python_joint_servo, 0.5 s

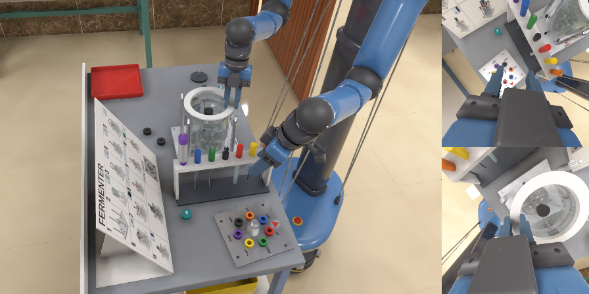R joints -31 6 105 3 -103 -18, 433 7 204, 9 12 -99, 76 -65 0, 20. L joints 18 12 100 25 -105 -70, 529 266 236, 21 -37 -91, -86 -50 0, 50. Torso joints 835. Base. Camera 1008 732 959, -42 -56 -72, -84 55 7
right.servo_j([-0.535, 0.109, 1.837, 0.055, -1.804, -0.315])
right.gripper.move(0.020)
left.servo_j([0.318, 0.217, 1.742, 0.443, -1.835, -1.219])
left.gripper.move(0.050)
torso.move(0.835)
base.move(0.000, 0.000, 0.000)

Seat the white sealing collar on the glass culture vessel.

right.servo_j([-0.527, 0.095, 1.788, 0.061, -1.729, -0.325])
right.gripper.move(0.000)
